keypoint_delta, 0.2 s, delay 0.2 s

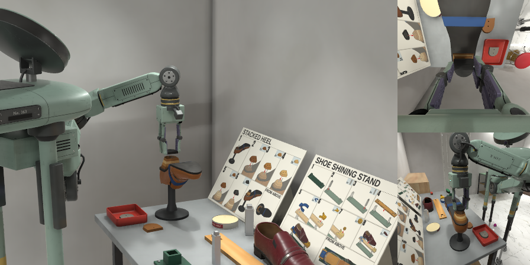R -97 490 2068, 0 100 -1, -91 0 -42, 40. Camera 731, 0 21 98, 100 0 0

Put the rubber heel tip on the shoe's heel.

R500502501493500498509500506
